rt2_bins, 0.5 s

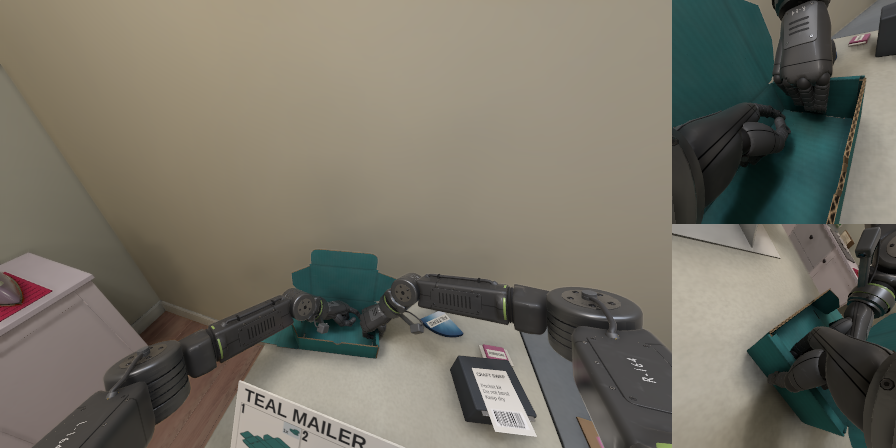R 485 -152 827, 5 -14 -99, -1 99 -14, 0, tips 17 29 106, 15 43 100, 5 40 54, -9 38 48, -19 36 42. L 523 -79 817, -21 -28 -94, -62 78 -9, 0, tips 27 -65 79, 24 -92 102, 4 -34 54, -9 -31 49, -19 -32 46. Base. Camera 142 -9 1450, 83 -8 -55, -10 -100 0

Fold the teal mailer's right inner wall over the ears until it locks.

0 128 128 123 108 134 128 255 133 130 126 127 132 132 128 127 127 128 128 127 128 128 128 128 128 128 128 128 128 255 128 128 128 128 128 128 128 128 128 128 128 128 128 128 128 128 128 128
